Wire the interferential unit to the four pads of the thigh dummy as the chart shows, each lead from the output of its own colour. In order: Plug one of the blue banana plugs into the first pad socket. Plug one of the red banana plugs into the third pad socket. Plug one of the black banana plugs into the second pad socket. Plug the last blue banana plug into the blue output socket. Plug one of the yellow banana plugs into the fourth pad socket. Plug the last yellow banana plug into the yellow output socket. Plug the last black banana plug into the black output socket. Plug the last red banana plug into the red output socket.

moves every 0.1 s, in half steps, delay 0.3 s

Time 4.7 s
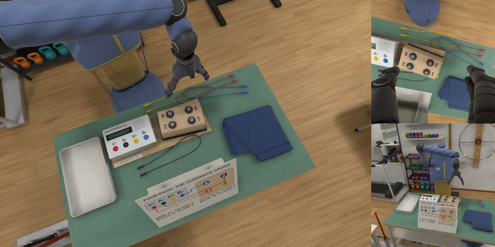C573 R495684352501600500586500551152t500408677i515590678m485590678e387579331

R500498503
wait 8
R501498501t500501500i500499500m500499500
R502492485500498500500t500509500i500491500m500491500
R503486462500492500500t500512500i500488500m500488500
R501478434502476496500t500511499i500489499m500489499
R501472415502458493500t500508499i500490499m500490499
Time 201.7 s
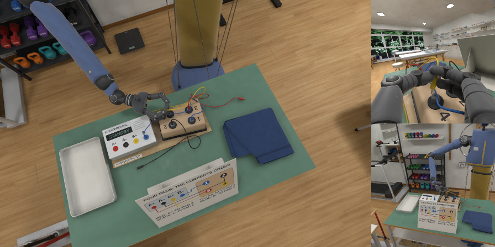C573 R471718337597501475475513404000t500491659i515501659m485517659e343641437

R501498503497500501500
R495498507486500503500
R489498513474500505500
R485500516469500507500
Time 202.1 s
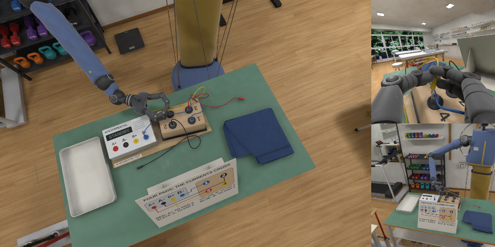C573 R471718337597501475475512404000t500491659i515501659m485518659e343641437

R485502516471500508500
R490508509481500503500e500496496
R495512502493500502500e506504491
R501512498
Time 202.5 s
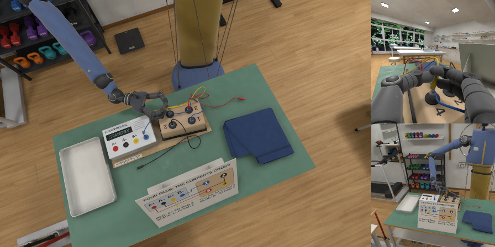C573 R467718340597501474474490404000t500491659i515501659m485518659e341639438

R501506498
R501502492
R502498484
R507498477
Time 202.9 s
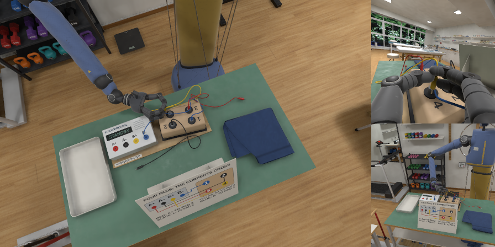C573 R467721339597501474475488404000t500491659i515501659m485518659e342640437

R511498477
R515496484
R512494492
R509488499
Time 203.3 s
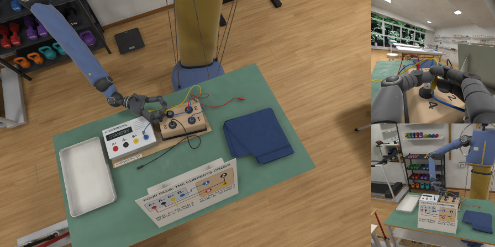C573 R468721334597501474475489404000t500491659i515501659m485518659e344642435

R508484507
R508486514
R507492520
R506496522
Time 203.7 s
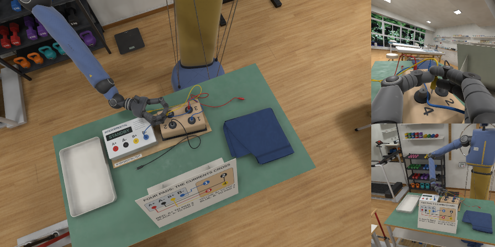C573 R469720333597501474475489404000t500491659i515501659m485518659e344642434

R506496522
hold
hold
hold
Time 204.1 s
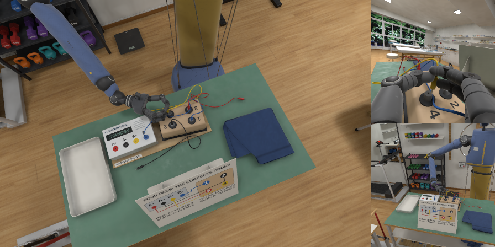C573 R471719337597501474474489404000t500491659i515501659m485518659e343641436

hold
hold
R506500502496500494500
R509502504494500489500
R509504504492500486500
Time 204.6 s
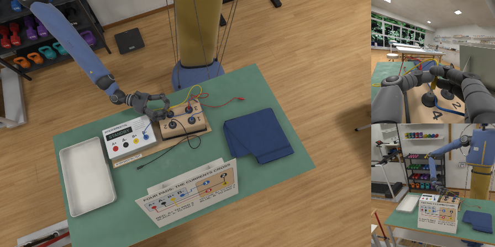C573 R471719337597500474474488404000t500491659i515501659m485518659e343641436

R507504503492500488500
R507504503
R503504503
R501502503
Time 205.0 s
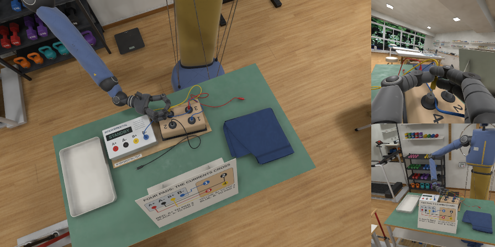C573 R472720338596492475474486405000t500491659i515501659m485518659e346647436

R503504503
R504502501
R502502501
hold
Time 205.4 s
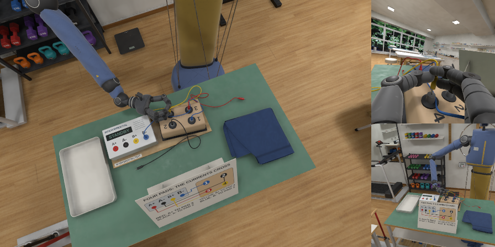C573 R472721338596491475474485405000t500491659i515501659m485518659e347649436

hold
hold
hold
hold
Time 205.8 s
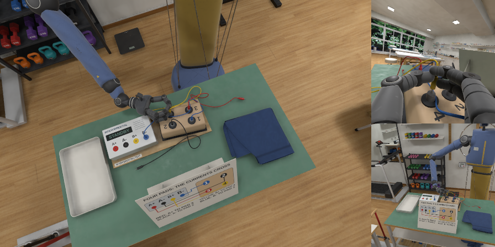C573 R472722338596491475474485405000t500491659i515501659m485518659e347649436

hold
hold
R501500503t500514490i500490494m500487494
R499504504t500516489i500489493m500486494
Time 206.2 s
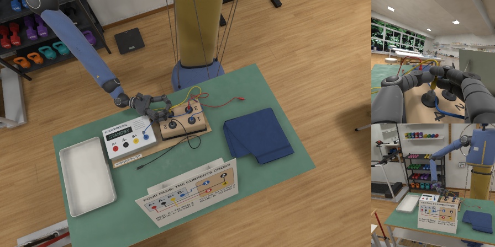C573 R472722338596491475474485405000t500491659i515501659m485518659e347649436

R498508506m500485493
R499510504i500489493
R501512503
R501512503
R500516504e509512495
